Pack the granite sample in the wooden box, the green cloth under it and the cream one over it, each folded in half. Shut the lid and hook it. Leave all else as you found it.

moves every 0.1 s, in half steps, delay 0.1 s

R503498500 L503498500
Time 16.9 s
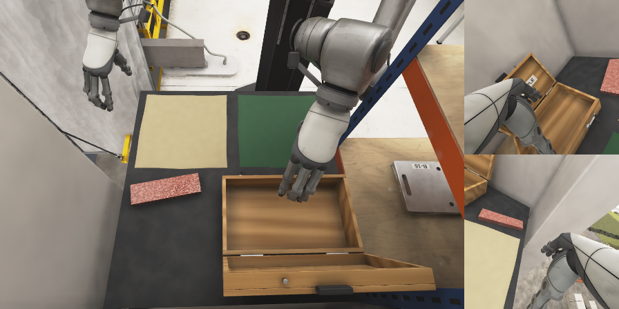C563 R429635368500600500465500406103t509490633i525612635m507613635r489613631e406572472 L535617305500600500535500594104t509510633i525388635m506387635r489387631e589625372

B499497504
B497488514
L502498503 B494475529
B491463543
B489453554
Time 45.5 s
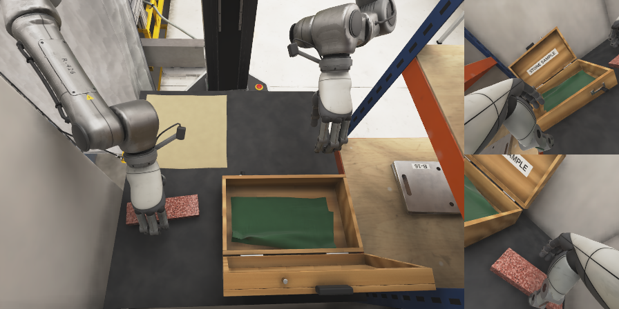C563 R462655293497600495514496401076t511505634i525597636m506598635r489598632e406570380 L555630328504598480496520598065t512490634i525409636m506409636r489408631e607620426

L523502391488494497500e475468449
L522504392486494495500e469470451
L520506393486496495500
L520524406488496497500
L517544422489496498500
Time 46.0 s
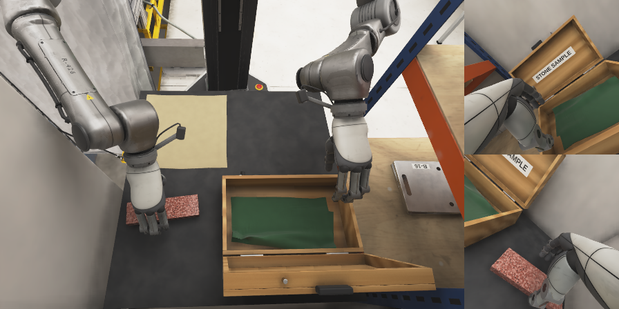C563 R462655293497600495514496401076t511505634i525597636m506598635r489598632e406570380 L561632300508596472492528596066t512490634i525409636m506408636r489408631e601612413

L513568453
L507580482496500498500
L504580499
L502572503497500500500
L501554504e484512505
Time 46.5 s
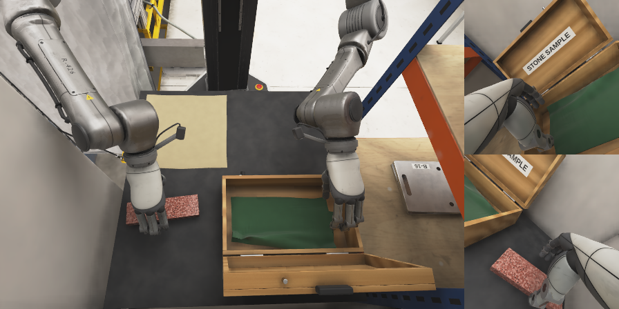C563 R461655293497600495514496401076t511505634i525597636m506598635r489598632e405570380 L563650291510595469491532594066t512490634i525409636m506408636r489408631e593613411

L500536503
L502522503
L502516503
L501508504
hold
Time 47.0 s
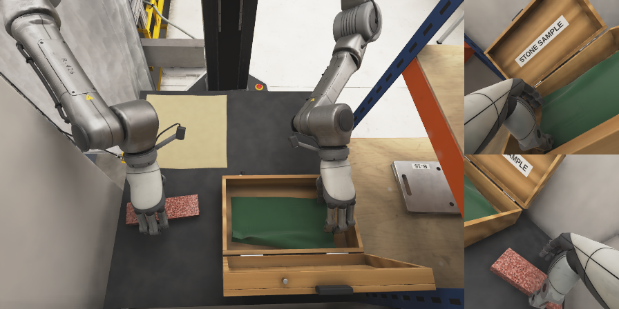C563 R461655293497600495514496401076t511505634i525597636m506598635r489598632e405570380 L563658291510594468491532594066t512490634i525409636m506408636r489408631e591616413

hold
hold
L502502496
L503502490
L504502485
L503502480
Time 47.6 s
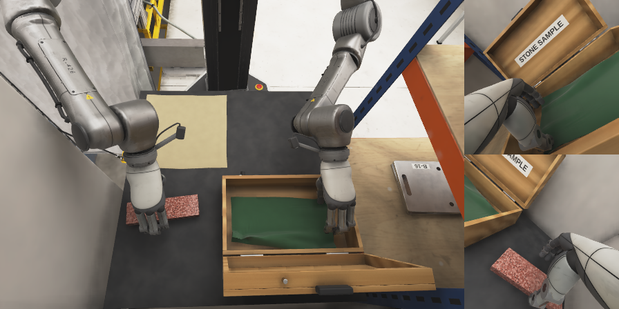C563 R461655293497600495514496401076t511505634i525597636m506598635r489598632e406570380 L563658290510595469491532594066t512490634i525409636m506408636r489408631e590615412

L505502479
L504500482
L504498489t500499501
L504494495
L503490498
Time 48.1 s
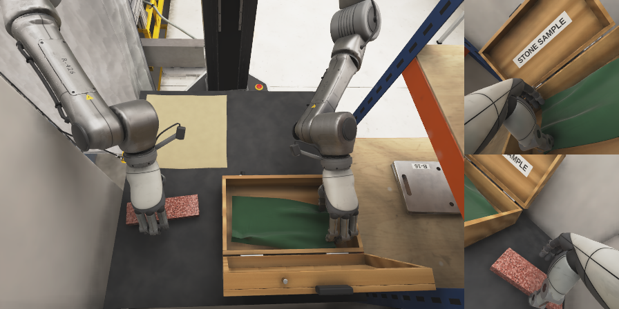C563 R461655293497600495514496401076t511505634i525597636m506598635r489598632e406570380 L563658285510595469491532594066t512491634i525409636m506408636r489408631e587612408

L502488499
L501490502
hold
hold
hold
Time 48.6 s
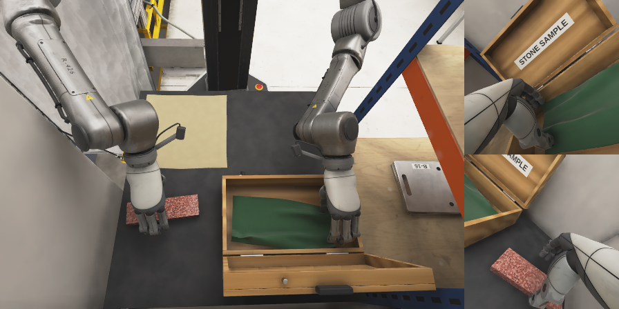C563 R461655293497600495514496401076t511505634i525597636m506598635r489598632e405570380 L563657284510594468491532594066t512490635i525409636m506408636r489408631e587612408

L500500507
L501504512
L503508510
L502508506
L501504502
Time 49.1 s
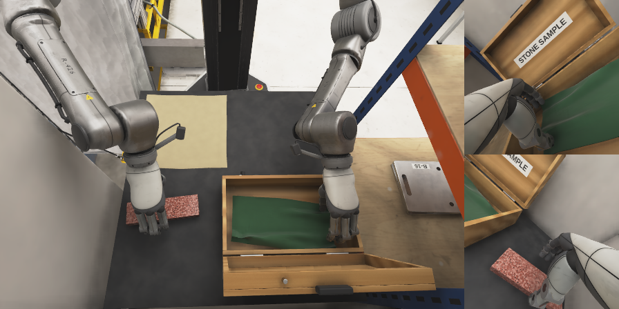C563 R461655293497600495514496401076t511505634i525597636m506598635r489598632e405570380 L563658286510594468491533594065t512490635i525409636m506408636r489408631e587613409

L500504500t500500499
L501504492t500501499
L503502488
L502502486
L503500488
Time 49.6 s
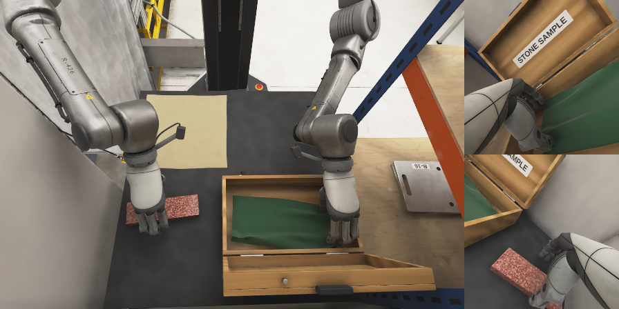C563 R461655293497600495514496401076t511505634i525597636m506598635r489598632e406570380 L564658284510595469491532594067t512491634i525409636m506408636r489408631e586612407

L503494490t500498500
L502484496
L501468502m500496500
L500450510t500497501i500501500m500498500r500502500
L499432518i500500499m500501500r500504500e532488499
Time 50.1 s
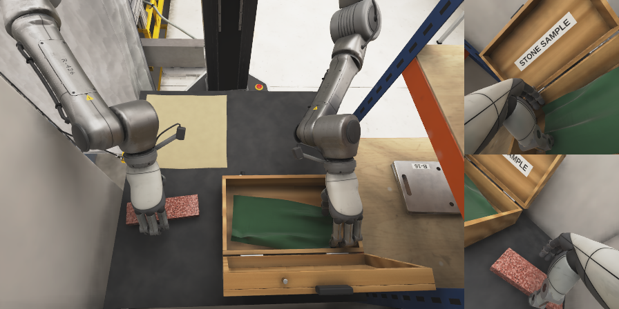C563 R462655293497600495514496401076t511505634i525597636m506598635r489598632e406570380 L564654282510594468491532594064t512490634i525409636m506411635r489408631e585610406

L495422526t500492500i500503500m500505500r500507500
L492416543t501487499i500506500m500505500
L486420562t500500499i500501500m500501500r500499500
L482436580504502502500t499505500i500499500m500497500
L482456593507504502500i500498500m500496500e538516531
